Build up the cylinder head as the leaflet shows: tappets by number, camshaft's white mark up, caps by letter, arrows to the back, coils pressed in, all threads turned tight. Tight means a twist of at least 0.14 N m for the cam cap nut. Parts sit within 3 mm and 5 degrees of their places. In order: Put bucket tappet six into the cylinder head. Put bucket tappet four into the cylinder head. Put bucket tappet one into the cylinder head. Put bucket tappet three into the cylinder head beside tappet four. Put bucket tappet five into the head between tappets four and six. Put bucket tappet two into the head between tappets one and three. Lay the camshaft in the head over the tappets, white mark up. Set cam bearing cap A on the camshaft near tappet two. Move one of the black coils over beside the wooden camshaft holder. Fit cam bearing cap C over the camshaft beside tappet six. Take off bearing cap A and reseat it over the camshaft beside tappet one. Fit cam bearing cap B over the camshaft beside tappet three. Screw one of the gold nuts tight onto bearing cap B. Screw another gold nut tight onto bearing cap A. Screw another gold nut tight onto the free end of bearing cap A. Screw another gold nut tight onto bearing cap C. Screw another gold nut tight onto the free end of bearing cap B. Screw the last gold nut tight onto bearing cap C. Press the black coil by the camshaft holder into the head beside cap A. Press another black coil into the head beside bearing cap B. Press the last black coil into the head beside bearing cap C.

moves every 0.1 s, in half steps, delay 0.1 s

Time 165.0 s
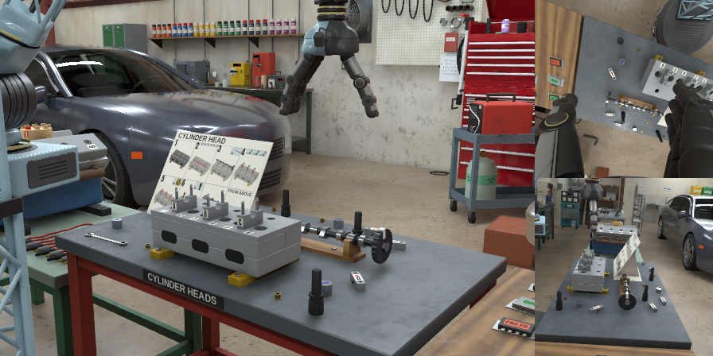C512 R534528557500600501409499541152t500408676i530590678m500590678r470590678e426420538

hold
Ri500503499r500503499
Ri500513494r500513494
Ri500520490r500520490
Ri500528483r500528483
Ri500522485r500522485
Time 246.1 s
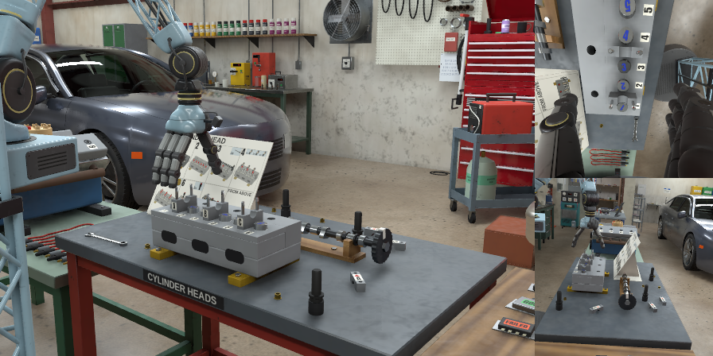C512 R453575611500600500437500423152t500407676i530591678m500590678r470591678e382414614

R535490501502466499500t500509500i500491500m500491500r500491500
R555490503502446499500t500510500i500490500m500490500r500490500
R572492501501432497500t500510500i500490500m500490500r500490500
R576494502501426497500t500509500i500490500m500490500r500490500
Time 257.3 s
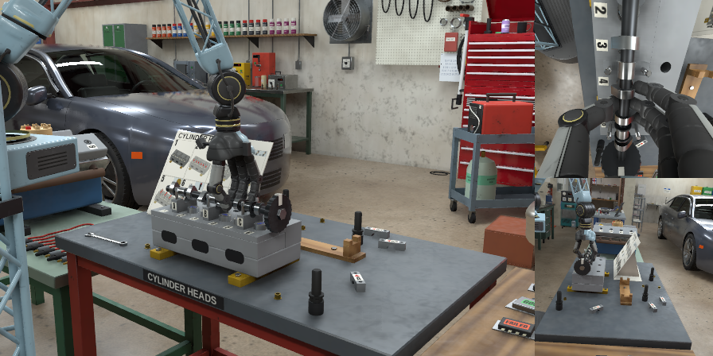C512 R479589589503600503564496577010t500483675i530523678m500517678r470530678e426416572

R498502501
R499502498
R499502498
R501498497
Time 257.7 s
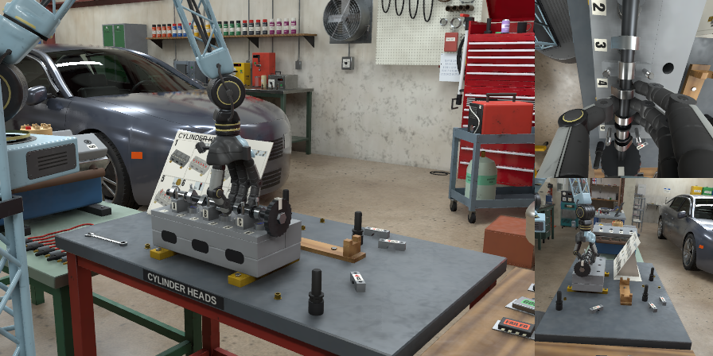C512 R479591589503600503564496577010t500483675i530523678m500517678r470530678e428418573

R503492497
hold
R501490497
R501490497
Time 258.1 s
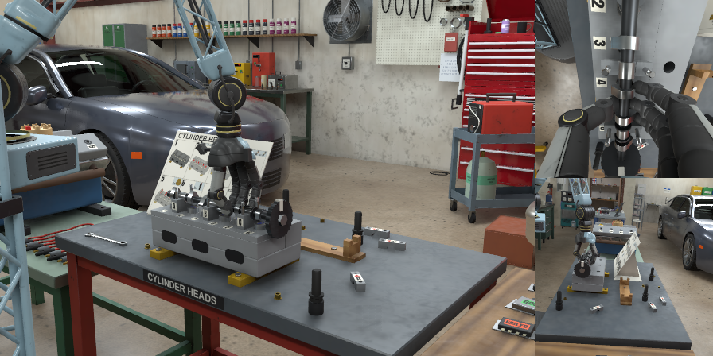C512 R480592589503600503564496577010t500483675i530523678m500517678r470531678e429418573

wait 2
R501498497t500520491i500488496m500488496r500489497
Rt500501500i500499500m500499500r500499500
Rt500499500i500501500m500501500r500501500
Rt500499500
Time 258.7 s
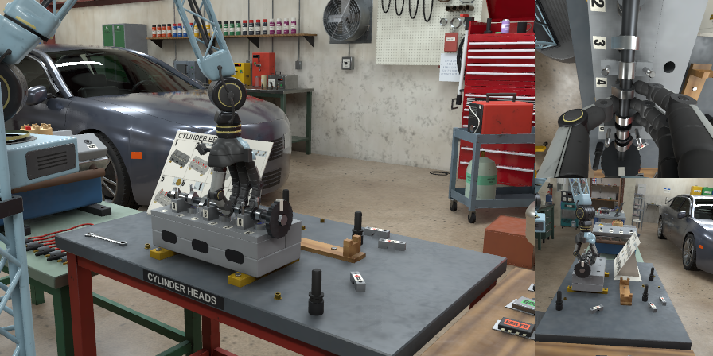C512 R480592589503600503564496577012t500482675i530524678m500517678r470531678e429418573

Ri500500499m500500499r500500499
Rt500500499i500500499m500500499r500501499
Rt500495500i500504500m500504500r500504500
Rt500487500i500509500m500513500r500509500
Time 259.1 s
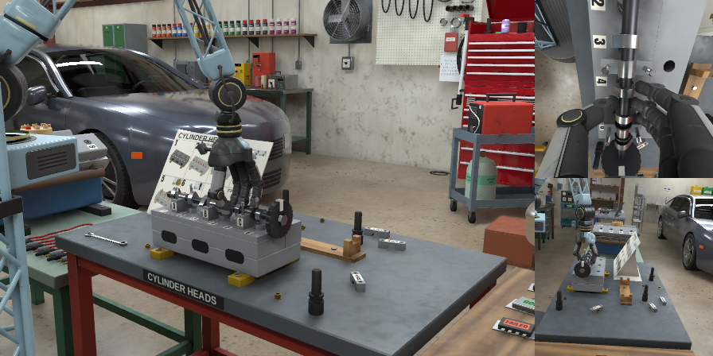C512 R480592588503600503564496577016t500480675i530526678m500520678r470533678e429418572

Rt500483500i500512500m500517499r500510500
Rt500485501i500510500m500514500r500510500
Ri500505500m500507500r500505500
Ri500501500r500501500
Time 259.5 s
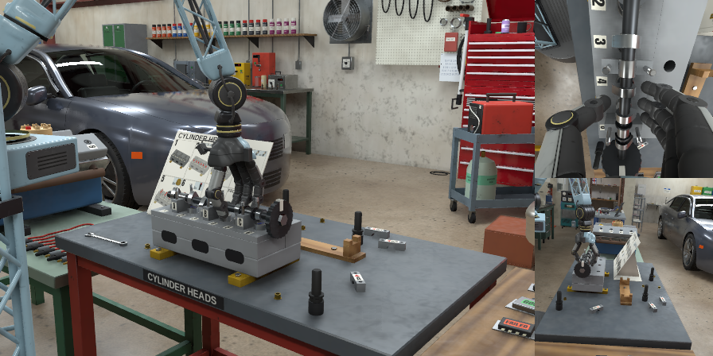C512 R480592588503600503564496577048t500464676i530537678m500535678r470544678e429418572

R500492500t500498500i500499500r500498500
R500478500
R498462501498500501500r500497500
R497450503497500503500r500497500
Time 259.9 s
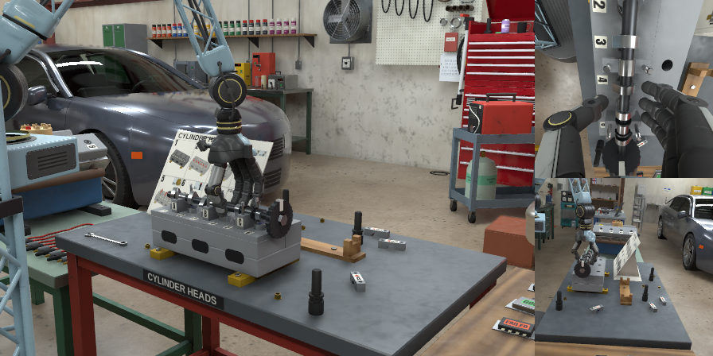C512 R480590588503600503564496577051t500462676i530537678m500536678r470543678e427417572

R498448505497500503500r500497500
R500456504497500503500r500497500
R501472502497500503500r500497500
R501486502r500496500
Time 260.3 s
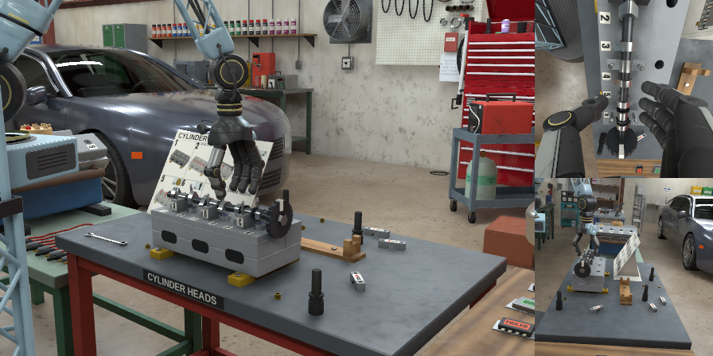C512 R480580589501600501564498577051t500461676i530537678m500536678r470540678e419412572

hold
hold
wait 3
Rm500501500r500501500
Rt500492503i500511502m500508502r500512502
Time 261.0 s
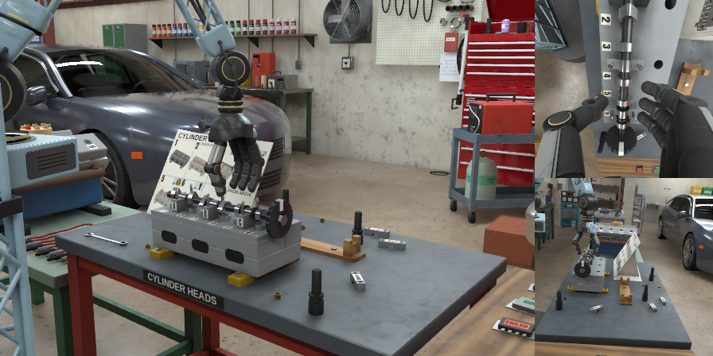C512 R480578589500600500564500577051t500461676i530537678m500536678r470537678e418411572

Rt500474505i500537502m500525504r500537502
Rt500458503i500565493m500542502r500560495
Rt500455498i500574477m500545498r500569481
Ri500551478r500545483
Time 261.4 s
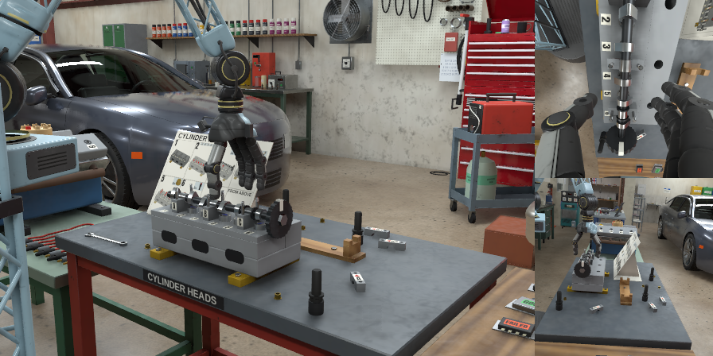C512 R480578589500600500564500577112t500433681i530585679m500568682r470583679e418411572

Rt500481495i500521487r500522487
Ri500509493r500513489
Rt500496498r500510492
R502496499t500500499m500499499
